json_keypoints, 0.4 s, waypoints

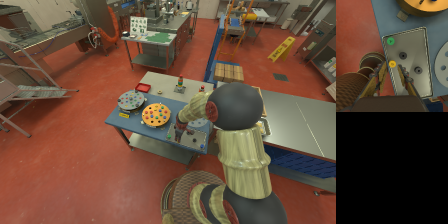R 434 91 942, 1 0 -100, 87 -50 1, 36. Camera 50 190 1761, 62 -2 -79, -2 -100 0
{"arm": {"points": [432.2, 90.9, 1062.2, 409.5, 105.5, 942.0, 458.1, 77.4, 942.5]}}

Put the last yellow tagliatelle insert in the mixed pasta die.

{"arm": {"points": [432.5, 88.0, 1016.1, 409.6, 101.8, 895.8, 458.2, 73.7, 896.4]}}
